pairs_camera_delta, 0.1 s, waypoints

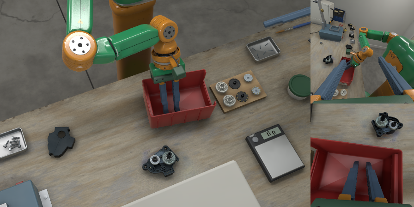R 42 16 1087, 10 83 55, -96 22 -15, 18. L 225 -211 868, -93 28 22, -27 -96 7, 80. Camera 1896, 4 -46 -88

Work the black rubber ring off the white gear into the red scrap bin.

R: position x=+0 y=-4 z=-7 rotation rx=+0.4 ry=+0.1 rz=-0.6 | L: position x=+0 y=+0 z=+0 rotation rx=+0.0 ry=+0.0 rz=+0.0
